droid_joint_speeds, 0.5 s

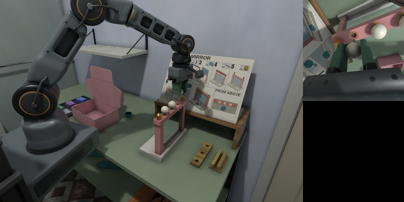R joints 46 31 86 0 63 -112, 412 -367 252, 0 0 -100, -91 41 0, 29. Torso joints 525. Base. Camera -261 -525 523, 83 36 -42, 39 -92 -1

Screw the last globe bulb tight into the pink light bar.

[-0.01, 0.03, 0.05, 0.00, -0.08, -0.02, 0.72, 0.000, 0.000, 0.000, 0.000]
